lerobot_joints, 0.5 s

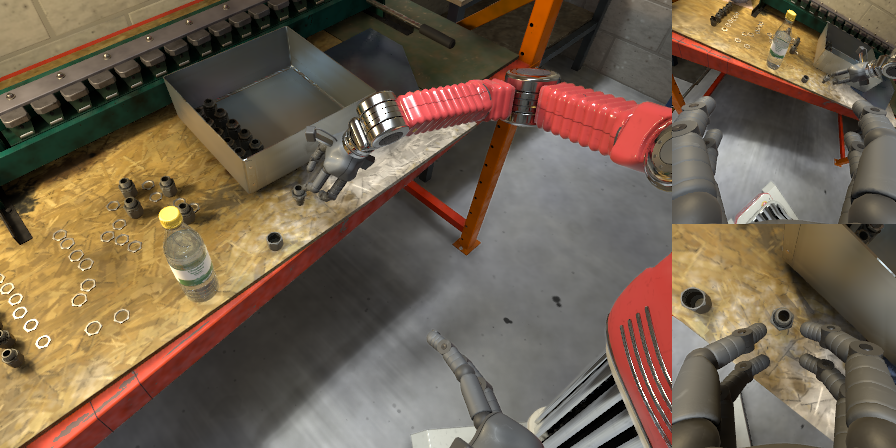R joints 24 65 -20 109 -136 82 -56, 531 -506 88, 48 -25 -84, -21 -96 16, 31, tips 18 -24 147, 18 24 146, -18 24 146, -18 -24 146. L joints 51 33 -33 136 -121 80 -45, 451 25 295, 52 -70 -49, -63 -70 33, 126, tips 18 74 147, 18 -74 147, -18 -74 147, -18 74 147. Torso joints 548. Camera 532 183 816, -3 -62 -79, -100 7 -1
{"right_j1.pos": 24.5, "right_j2.pos": 65.4, "right_j3.pos": -19.6, "right_j4.pos": 108.6, "right_j5.pos": -135.8, "right_j6.pos": 81.8, "right_j7.pos": -55.6, "right_grip.pos": 25, "right_thumb_x.pos": 18.4, "right_thumb_y.pos": -23.7, "right_thumb_z.pos": 146.7, "right_index_x.pos": 18.4, "right_index_y.pos": 23.5, "right_index_z.pos": 146.3, "right_middle_x.pos": -18.4, "right_middle_y.pos": 23.5, "right_middle_z.pos": 146.3, "right_ring_x.pos": -18.4, "right_ring_y.pos": -23.5, "right_ring_z.pos": 146.3, "left_j1.pos": 51.4, "left_j2.pos": 32.8, "left_j3.pos": -33.2, "left_j4.pos": 136.2, "left_j5.pos": -121.3, "left_j6.pos": 79.6, "left_j7.pos": -45.0, "left_grip.pos": 100, "left_thumb_x.pos": 18.4, "left_thumb_y.pos": 74.0, "left_thumb_z.pos": 146.6, "left_index_x.pos": 18.4, "left_index_y.pos": -74.1, "left_index_z.pos": 146.5, "left_middle_x.pos": -18.4, "left_middle_y.pos": -74.1, "left_middle_z.pos": 146.5, "left_ring_x.pos": -18.4, "left_ring_y.pos": 74.1, "left_ring_z.pos": 146.5, "t1.pos": 547.8}

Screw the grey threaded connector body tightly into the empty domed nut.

{"right_j1.pos": 36.8, "right_j2.pos": 58.8, "right_j3.pos": -24.3, "right_j4.pos": 93.8, "right_j5.pos": -127.9, "right_j6.pos": 92.0, "right_j7.pos": -65.6, "right_grip.pos": 25, "right_thumb_x.pos": 18.4, "right_thumb_y.pos": -23.6, "right_thumb_z.pos": 146.2, "right_index_x.pos": 18.4, "right_index_y.pos": 23.8, "right_index_z.pos": 146.1, "right_middle_x.pos": -18.4, "right_middle_y.pos": 23.8, "right_middle_z.pos": 146.1, "right_ring_x.pos": -18.4, "right_ring_y.pos": -23.8, "right_ring_z.pos": 146.1, "left_j1.pos": 51.4, "left_j2.pos": 32.9, "left_j3.pos": -33.2, "left_j4.pos": 136.1, "left_j5.pos": -121.3, "left_j6.pos": 79.6, "left_j7.pos": -45.1, "left_grip.pos": 100, "left_thumb_x.pos": 18.4, "left_thumb_y.pos": 74.0, "left_thumb_z.pos": 146.6, "left_index_x.pos": 18.4, "left_index_y.pos": -74.1, "left_index_z.pos": 146.5, "left_middle_x.pos": -18.4, "left_middle_y.pos": -74.1, "left_middle_z.pos": 146.5, "left_ring_x.pos": -18.4, "left_ring_y.pos": 74.1, "left_ring_z.pos": 146.5, "t1.pos": 547.8}
